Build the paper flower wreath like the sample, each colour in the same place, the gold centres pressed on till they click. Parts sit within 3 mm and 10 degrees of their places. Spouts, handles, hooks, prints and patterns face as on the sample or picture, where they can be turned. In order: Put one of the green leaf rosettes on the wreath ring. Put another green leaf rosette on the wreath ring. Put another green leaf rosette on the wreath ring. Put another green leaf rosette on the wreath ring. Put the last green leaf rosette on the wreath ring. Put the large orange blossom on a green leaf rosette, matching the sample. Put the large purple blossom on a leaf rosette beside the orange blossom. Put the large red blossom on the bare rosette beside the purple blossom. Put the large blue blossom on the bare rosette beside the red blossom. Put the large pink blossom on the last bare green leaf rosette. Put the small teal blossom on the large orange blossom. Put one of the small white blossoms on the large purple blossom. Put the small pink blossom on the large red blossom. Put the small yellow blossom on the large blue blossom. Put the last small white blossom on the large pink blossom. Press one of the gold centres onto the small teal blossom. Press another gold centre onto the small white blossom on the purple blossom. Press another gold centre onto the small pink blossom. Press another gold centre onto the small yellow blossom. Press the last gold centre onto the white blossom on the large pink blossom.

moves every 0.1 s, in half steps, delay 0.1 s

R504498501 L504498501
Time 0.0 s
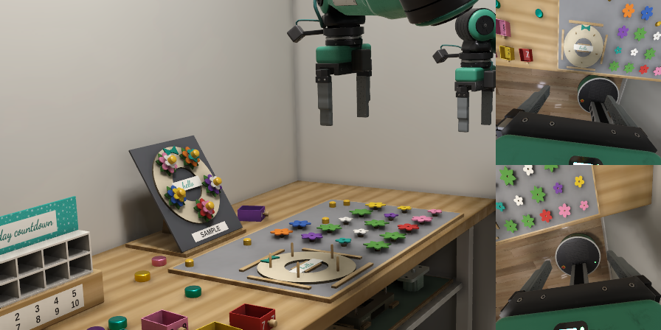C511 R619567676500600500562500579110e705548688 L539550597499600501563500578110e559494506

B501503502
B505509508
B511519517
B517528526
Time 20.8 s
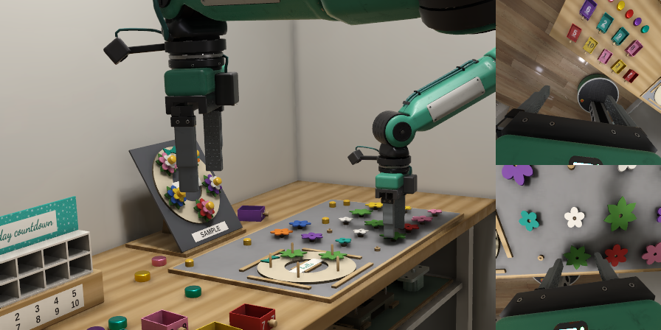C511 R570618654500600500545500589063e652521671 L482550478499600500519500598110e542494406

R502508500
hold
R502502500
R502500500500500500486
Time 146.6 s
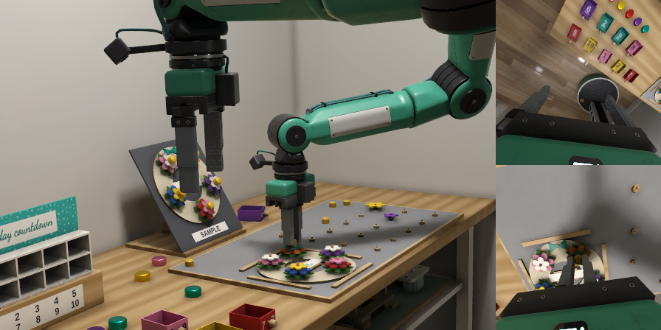C511 R515614630500600500558500582016e605544653 L482550478499600500519500598110e542494406

R504502501
hold
hold
R502498500
hold
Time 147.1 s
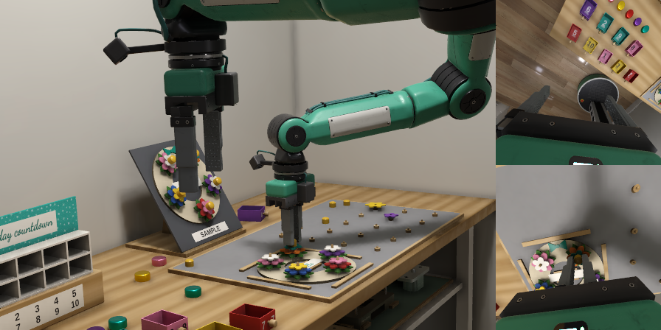C511 R516614630500600500558500582016e605544653 L482550478499600500519500598110e542494406

hold
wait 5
R502498500500500500510
R502498500500500500507
hold
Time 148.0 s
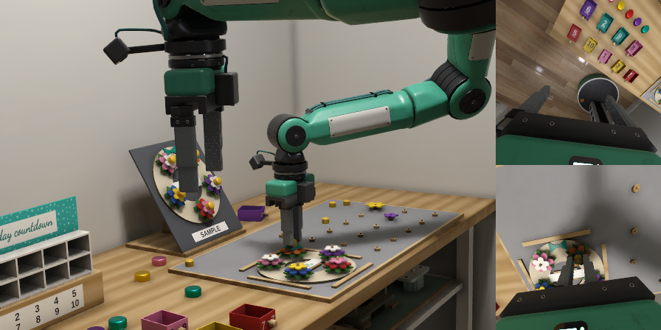C511 R515614630500600500558500582026e605544653 L482550478499600500519500598110e542494406

hold
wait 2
R504486503
R502474502
R492476500
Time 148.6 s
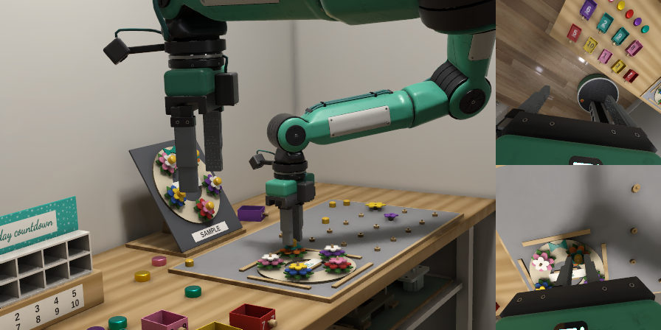C511 R516612630500600500558500582023e605544654 L482550478499600500519500598110e542494406

R476490497500500500506
R456498495
R436500493
R420500492
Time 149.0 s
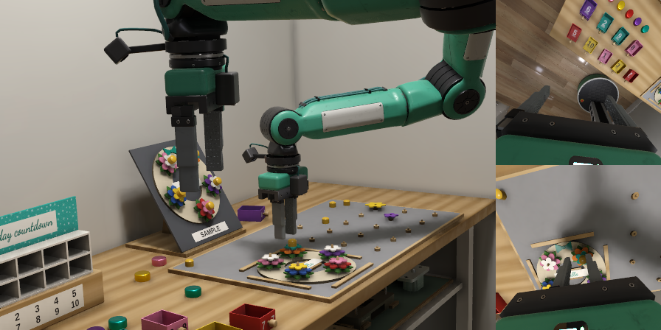C511 R509610629500600500558500582029e597544651 L482550478499600500519500598110e542494406

R410498492
R408498491500500502500
R406498489
R408500489
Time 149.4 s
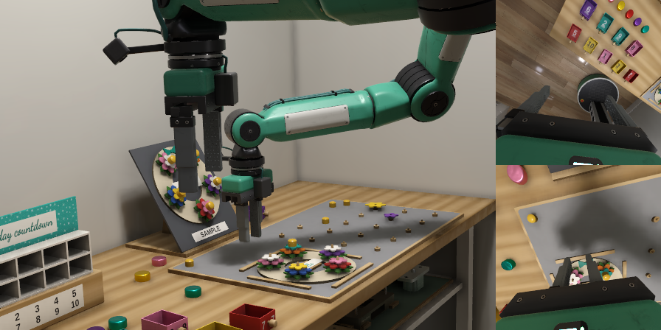C511 R490610627500600500558500582029e579543644 L482550478499600500519500598110e542494406

R408502491
R416512493
R428522493
R452524496
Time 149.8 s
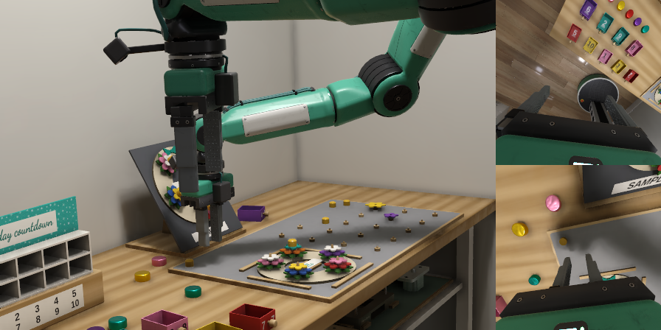C511 R471612625500600500558500582029e560537636 L482550478499600500519500598110e542494406

R470516498
R487506502
R498500502
hold
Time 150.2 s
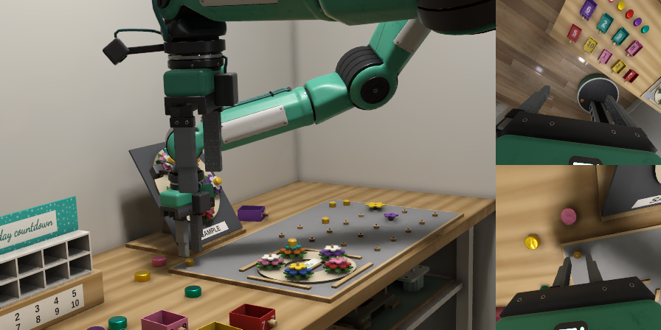C511 R465616625500600500558500582029e555535633 L482550478499600500519500598110e543494406

hold
R500508500
R498518500
R498520500502500500500
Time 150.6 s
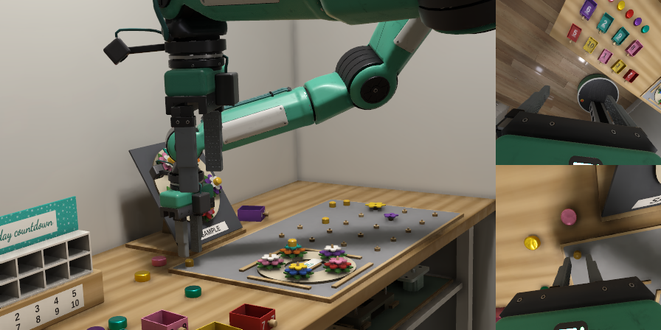C511 R465617624500600500558500582029e554534632 L482550478499600500519500598110e543494406

R502514502
R504508501
R504504501
hold
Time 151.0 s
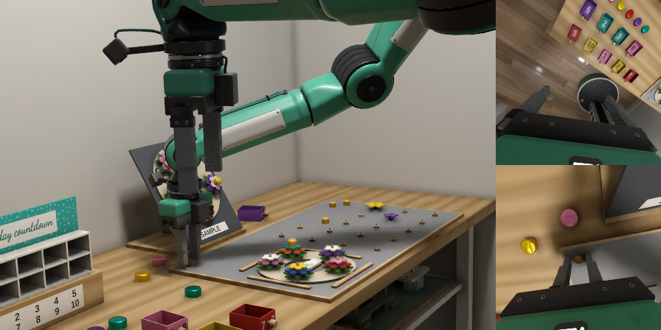C511 R464620624500600501558500582029e553534631 L482550478499600500519500598110e543494406

hold
hold
R502498500500500500471
hold
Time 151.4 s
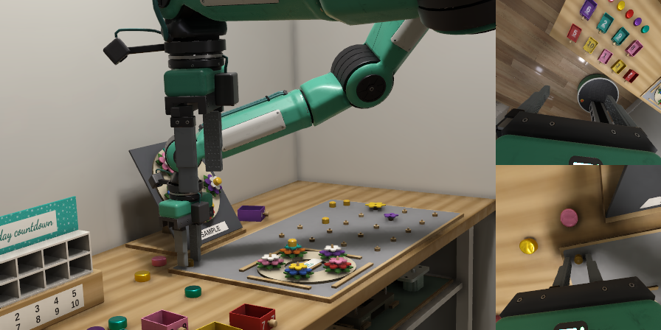C511 R464620624500600501558499582019e553534631 L482550478499600500519500598110e542494406

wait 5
R504498503
hold
R504498503
hold
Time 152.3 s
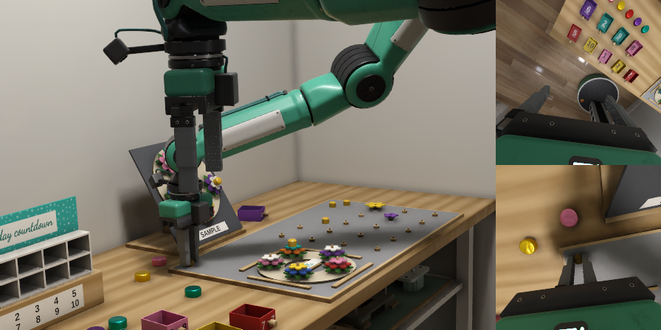C511 R464620625500600501558499582016e553534631 L482550478499600500519500598110e543494406

hold
R504482501
R504464501
R516452501
R530448502
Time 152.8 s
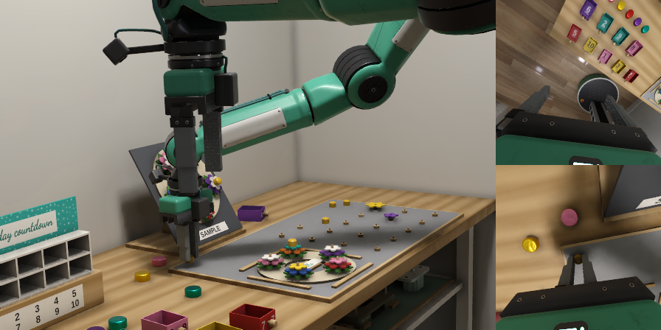C511 R465616624500600501558499582016e556535633 L482550478499600500519500598110e543494406

R557458501498500500500e557522540
R579472504
R600488502
R608494502
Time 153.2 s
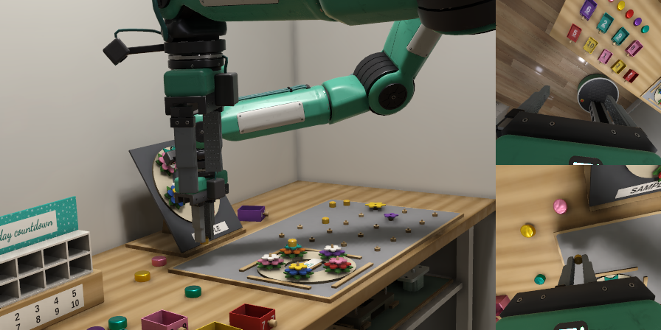C511 R477608625499600500558500582016e572541642 L482550478499600500519500598110e543494406

R614498501
R614500501
R612502501498500500500
R612500503
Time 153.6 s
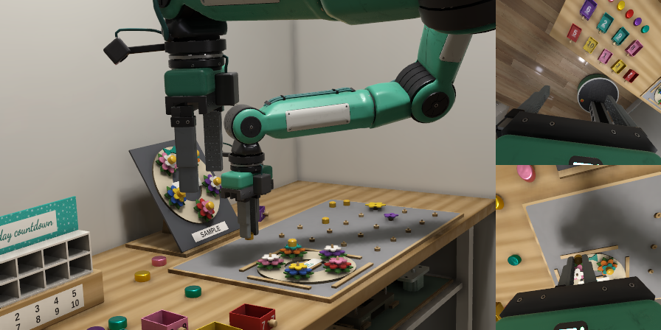C511 R500608624499600500557500582016e594545648 L482550478499600500519500598110e542494406

R612500503
R612500503
R604506501e586488528
R588510500
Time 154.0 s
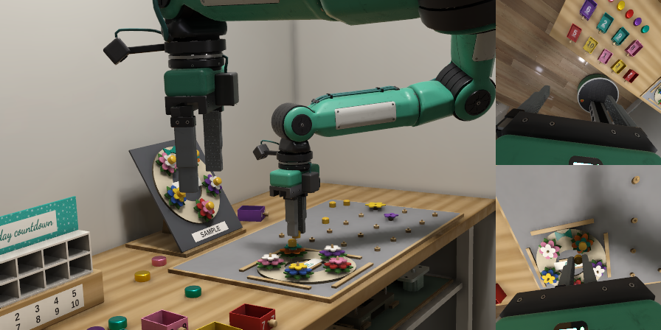C511 R523608625499600500558501582016e614544654 L482550478499600500519500598110e542494406

R563510501
R541508500
R518504500
R508502502
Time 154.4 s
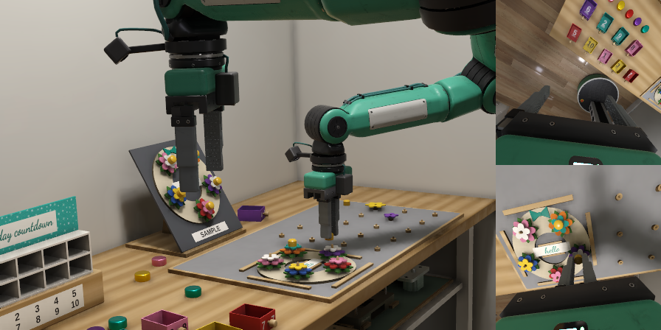C511 R534610624500600500557500582016e622542656 L482550478499600500519500598110e542494406

hold
hold
R502504498
R502508498
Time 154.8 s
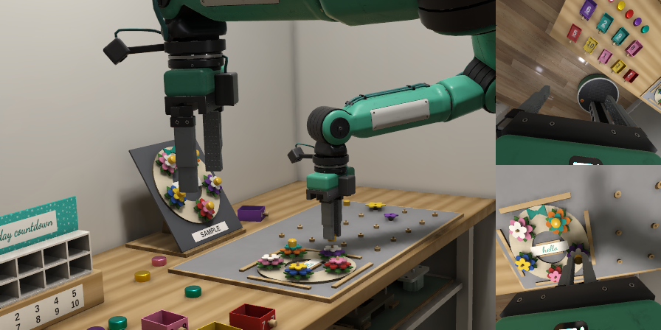C511 R535611625500600500558500582016e622542656 L482550478499600500519500598110e542494406

R500510498
R500510500
R502508500
R502506500
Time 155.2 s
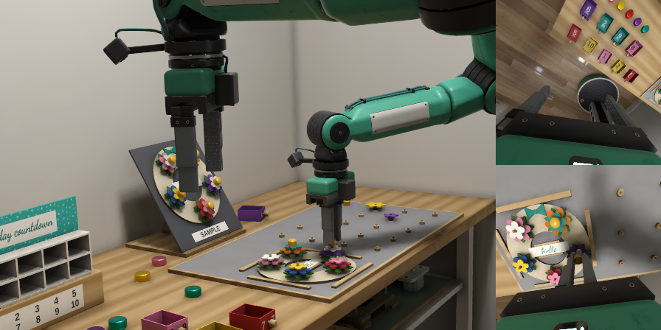C511 R535613624500600500558500582016e622542655 L482550478499600500519500598110e542494406

hold
hold
hold
R502504500
R502508500
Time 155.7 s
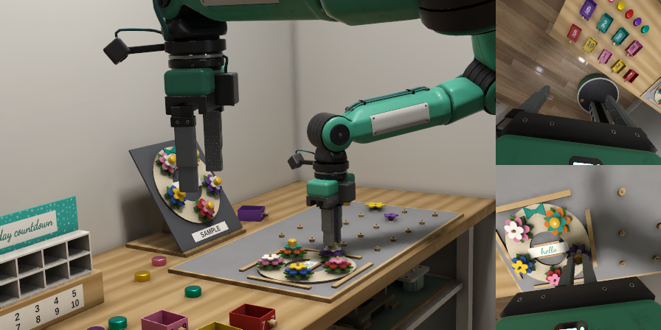C511 R535614624500600500558500582016e622543655 L482550478499600500519500598110e542494406

R502512500
R502514500
hold
hold
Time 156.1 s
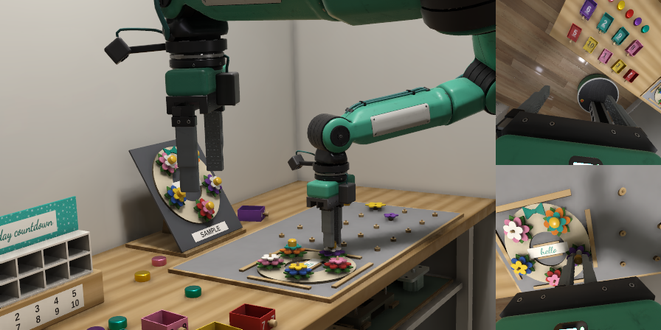C511 R535614624499600500558500582016e622543654 L483550478499600500519500598110e542494406

R502508502
R502504502
R502502500
hold
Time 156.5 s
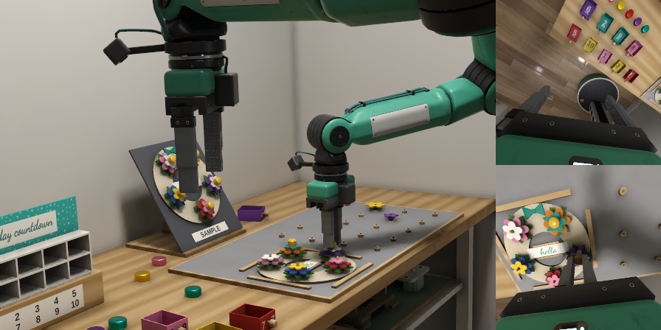C511 R535614624500600500558500582016e622543654 L482550478499600500519500598110e542495406

hold
R502500500
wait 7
R502498500500500500510
R502498500500500500507
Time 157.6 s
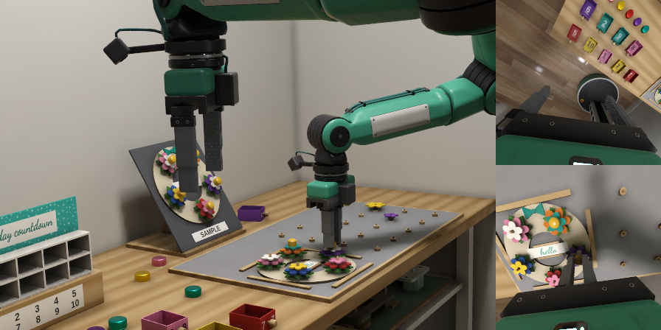C511 R535614624500600500558500582026e622543654 L482550478499600500519500598110e542494406

hold
hold
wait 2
R502484502
R501472504
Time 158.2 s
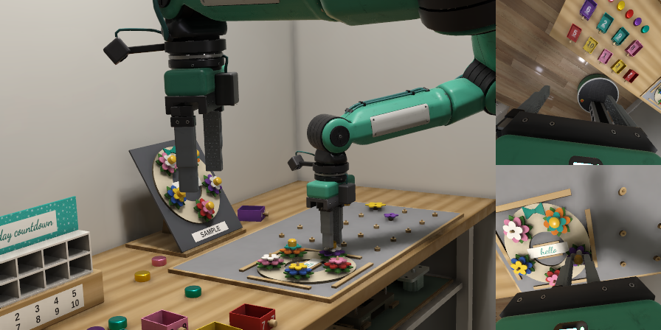C511 R535613624500600500558500582023e622543655 L482550478499600500519500598110e542494406

R503476515
R504490529500500500506
R505498556
R506500581
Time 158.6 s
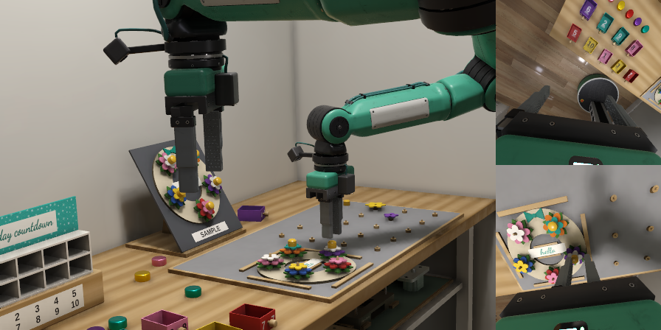C511 R535610630500600500557500582029e623540658 L482550478499600500519500598110e542494406

R508500600
R508500610
R507498614
R507498616
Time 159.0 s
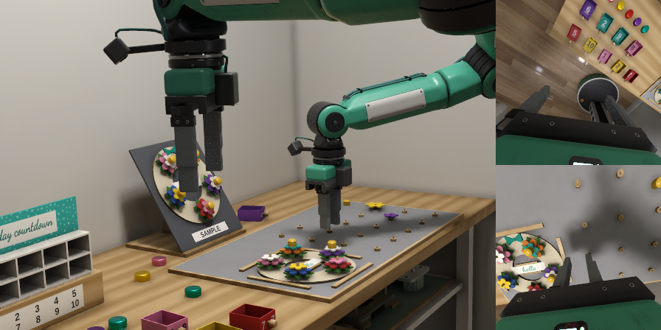C511 R536610652500600500558500582029e626533668 L482550478499600500519500598110e542494406

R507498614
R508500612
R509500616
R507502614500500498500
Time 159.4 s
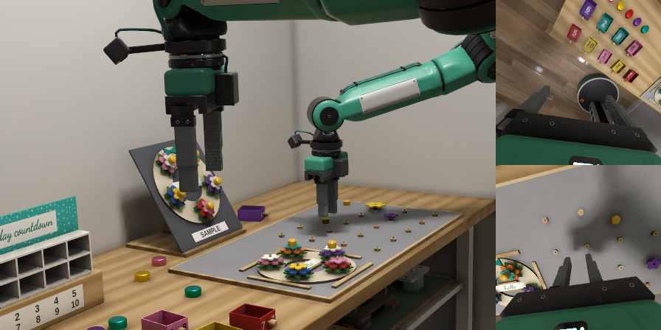C511 R537610675500600499557501582029e627526677 L482550478499600500519500598110e542494406

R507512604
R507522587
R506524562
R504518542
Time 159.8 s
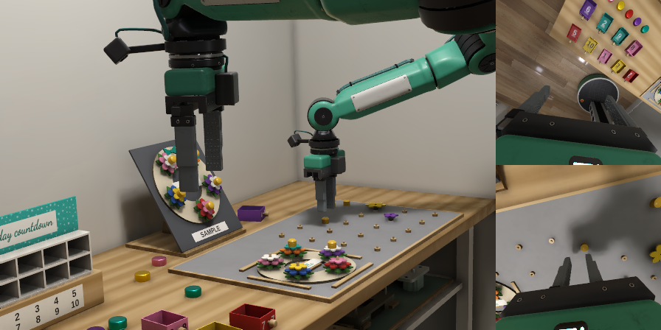C511 R538614694501600499558500582029e624524680 L482550478499600500519500598110e542494406

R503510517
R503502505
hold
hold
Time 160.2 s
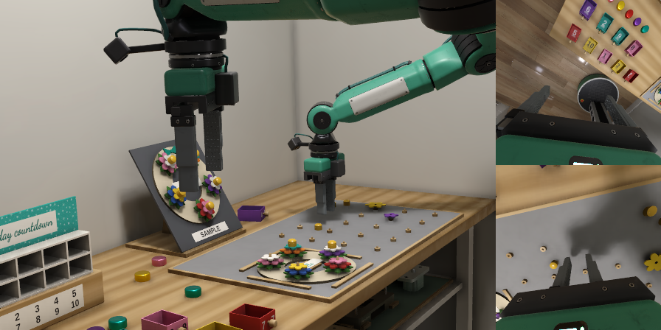C511 R539616696501600499558500582029e623524680 L482550478499600500519500598110e542494406

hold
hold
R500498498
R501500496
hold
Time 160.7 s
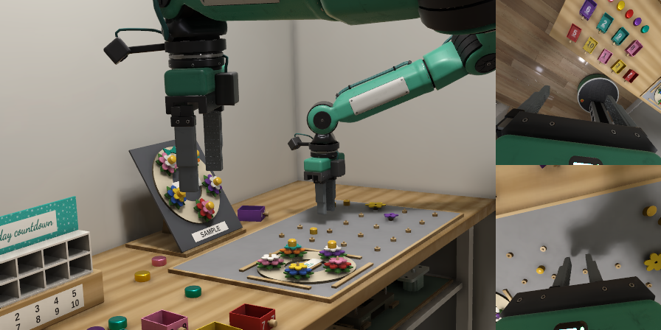C511 R538616696501600499558500582029e623524680 L482550478499600500519500598110e542494406

R500498498
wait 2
R498498487
R492498472
R482498449
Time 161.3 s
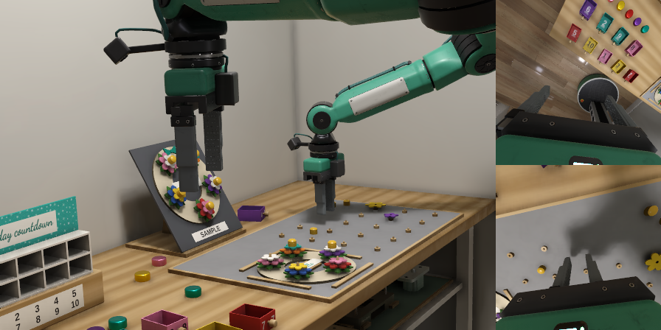C511 R538616694501600499558500582029e622525679 L482550478499600500519500598110e542494406

R475496434
R471496423502500502500
R472496427
R479496443
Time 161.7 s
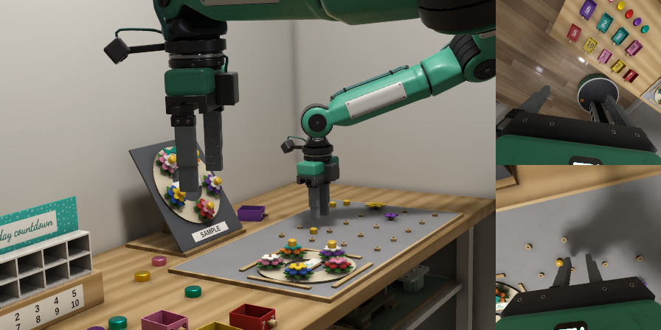C511 R532615681500600500558500582029e620529675 L482550478499600500519500598110e542494406

R487496465
R496498481
hold
hold
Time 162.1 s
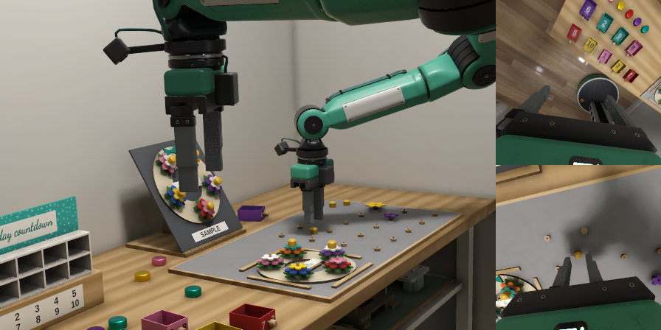C511 R530615674500600500558500582029e619531673 L482550478499600500519500598110e542494406

hold
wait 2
R502500502
hold
hold
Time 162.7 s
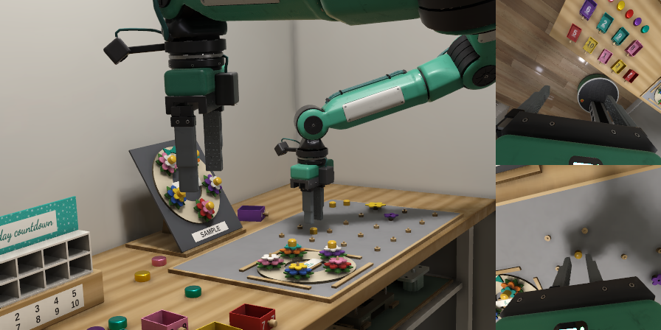C511 R530615674500600500558500582029e619531673 L482550478499600500519500598110e542494406

hold
R502510498
R502520498
R502524500
R502520500
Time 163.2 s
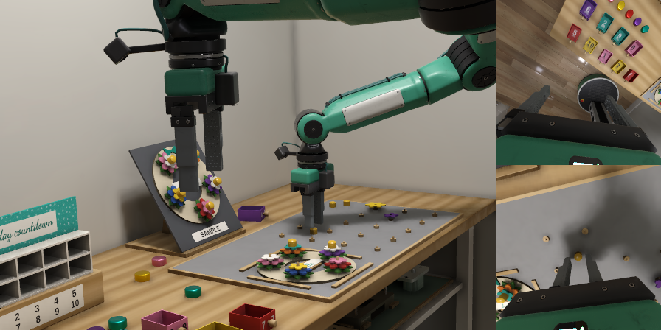C511 R530619674500600500558500582029e618532672 L482550478499600500519500598110e542494406

R502512500
hold
R500500500
R500500498500500500471
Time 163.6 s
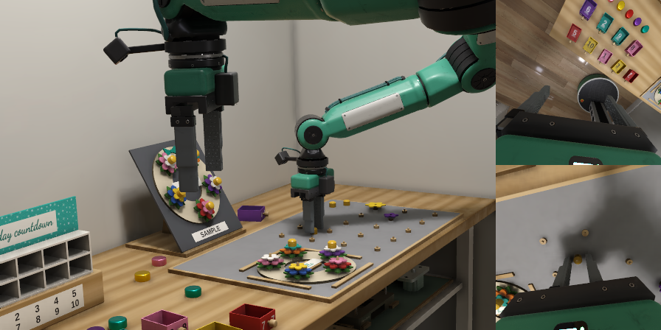C511 R530620674500600500558500582029e618533671 L482550478499600500519500598110e542494406

hold
R502498500
hold
hold
hold
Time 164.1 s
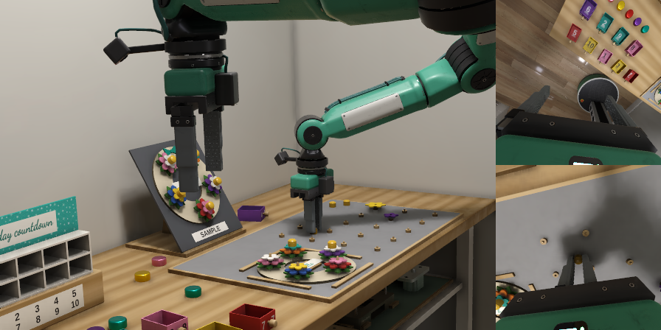C511 R529620674500600500558500582016e617533671 L482550478499600500519500598110e542494406

R502482500
R502464498
R503452486
R504452470
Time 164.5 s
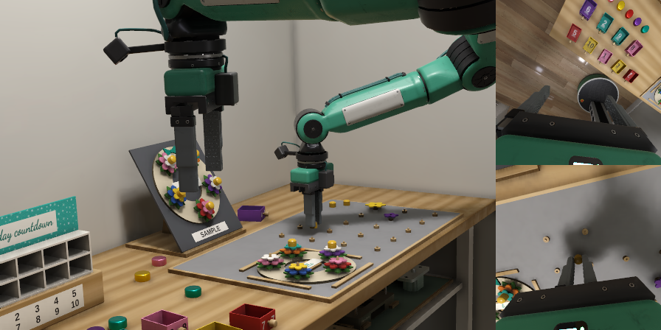C511 R530615673500600500558500582016e619531673 L482550478499600500519500598110e542494406

R507460446
R507470424
R510484404498500500500
R510494394
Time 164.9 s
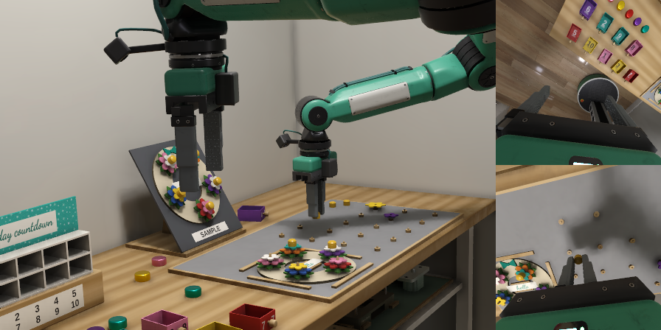C511 R531608659500600500558500582016e622533670 L482550478499600500519500598110e542494406

R513500388e499528463
R511498388e496528460
R510498390
R511498388
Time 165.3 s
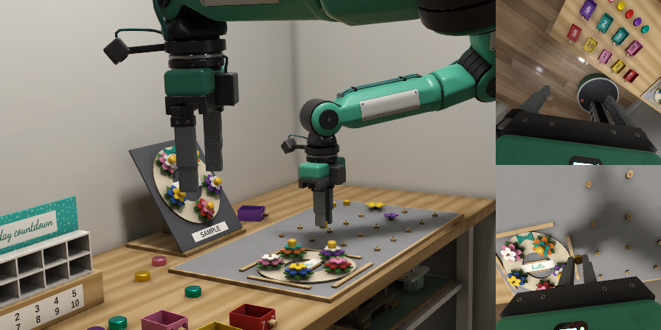C511 R533608636500600500558500582016e622539662 L482550478499600500519500598110e542494406

R511500386
R512500392
R510504400
R509508416
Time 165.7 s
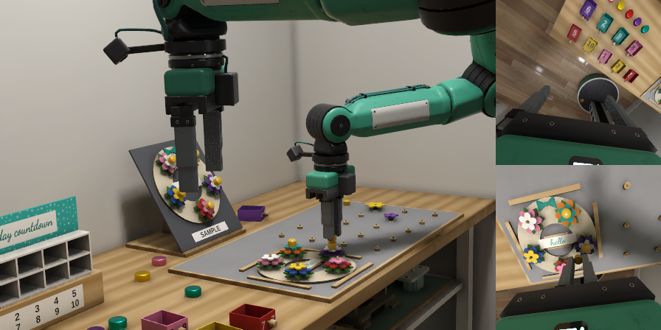C511 R535609614500600500558500582016e620545650 L482550478499600500519500598110e542494406

R507510438
R506508460
R503504484
hold
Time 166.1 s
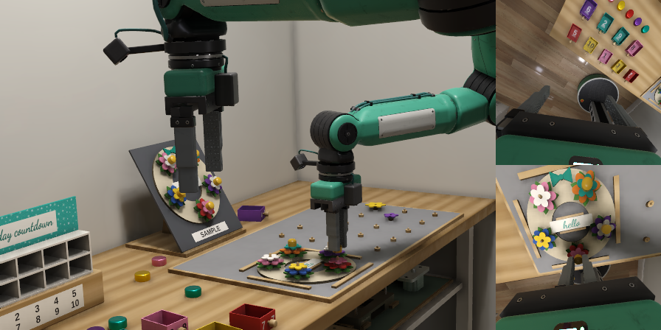C511 R535611604500600500558500582016e620548644 L482550478499600500519500598110e542494406

hold
hold
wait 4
R504502503
R502506502
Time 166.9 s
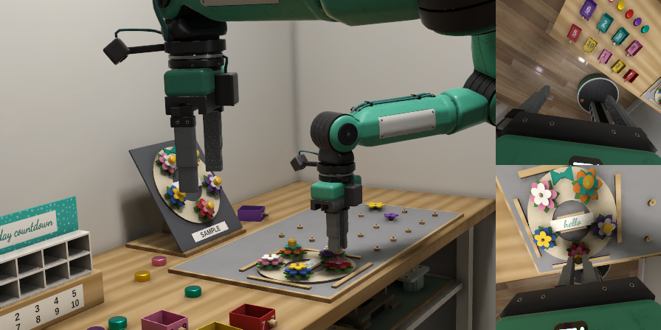C511 R535611604500600500558500582016e620548644 L482550478499600500519500598110e542494406

R502510502
R502510502
R502508502
R502506500
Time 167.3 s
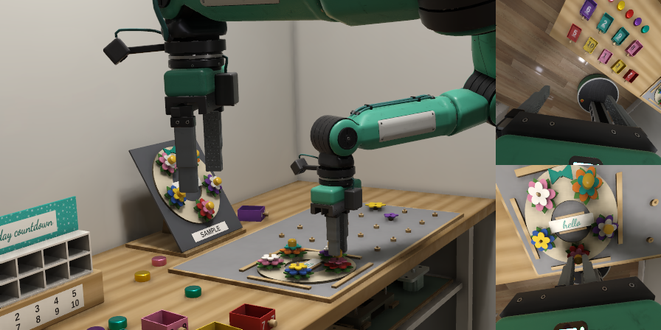C511 R535613604500600500558500582016e620548644 L482550478499600500519500598110e542494406

hold
hold
hold
R502504502
R502508502
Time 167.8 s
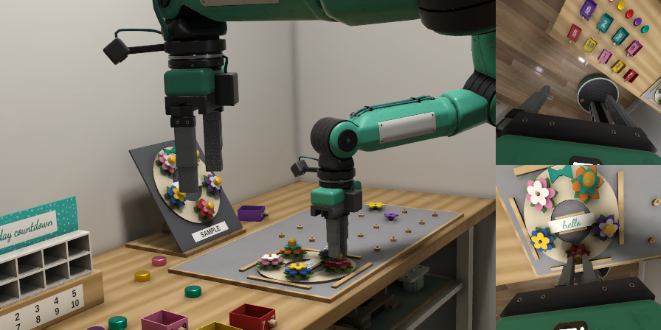C511 R535613604500600500558500582016e619548644 L482550478499600500519500598110e542494406

R502510500
R502512502
hold
hold
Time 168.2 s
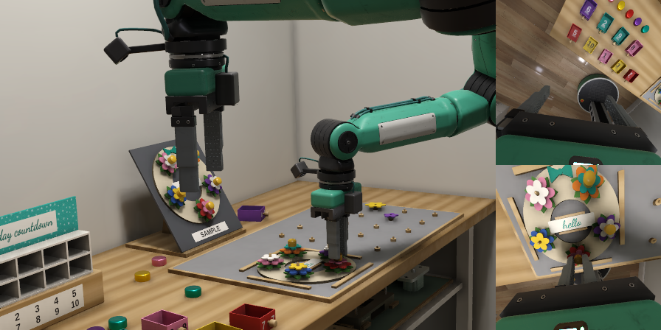C511 R535614604500600500558500582016e619548643 L483550478499600500519500598110e542494406

R504508503
R504504503
hold
R504502503
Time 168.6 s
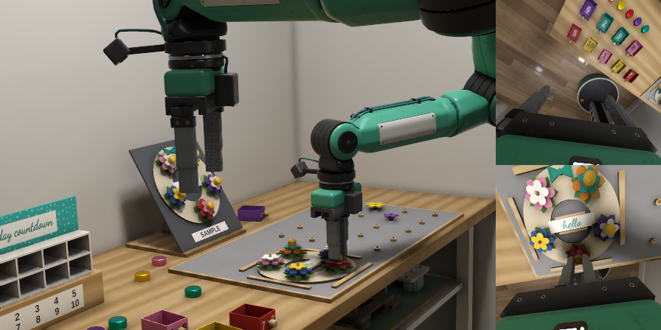C511 R535614604500600500557500582016e619548643 L482550478499600500519500598110e542495406

hold
hold
R504502503500500500510
R504502503500500500507
hold
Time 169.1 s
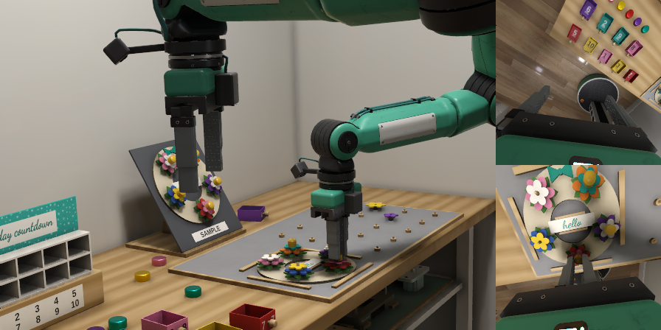C511 R535614604500600500557500582025e620548643 L482550478499600500519500598110e542494406

hold
R502500500
hold
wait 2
R502480502
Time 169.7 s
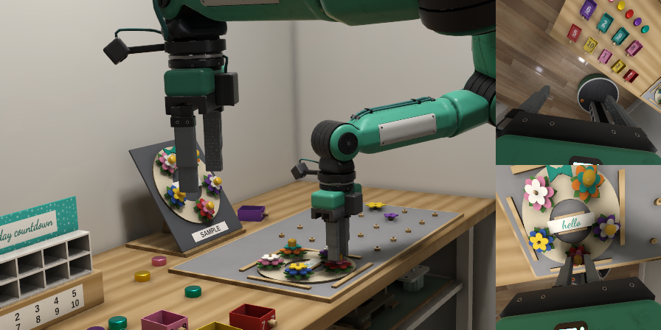C511 R535615604500600500558500582023e620548643 L482550478499600500519500598110e542494406

R501464504e495496513
R503470515
R504490529500500500506
R507498555
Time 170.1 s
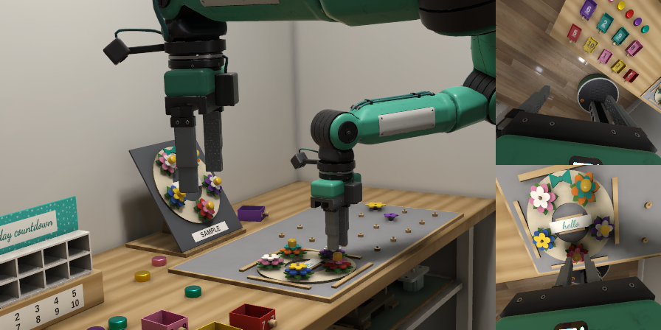C511 R535610607500600500557500582029e620547647 L482550478499600500519500598110e542494406

R508500579
R510500600
R510500608
R511500617
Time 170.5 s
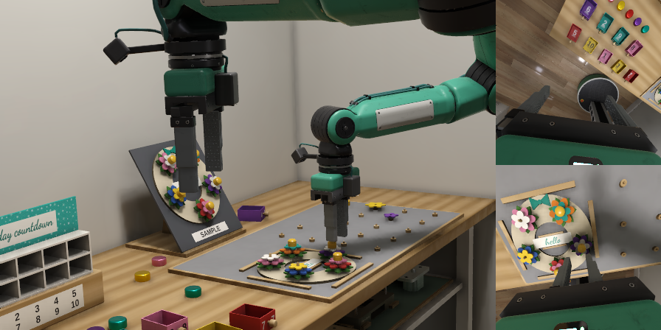C511 R537610626500600500557500582029e624541657 L482550478499600500519500598110e542494406

R511500615
R511500615
R511498615
R511498615
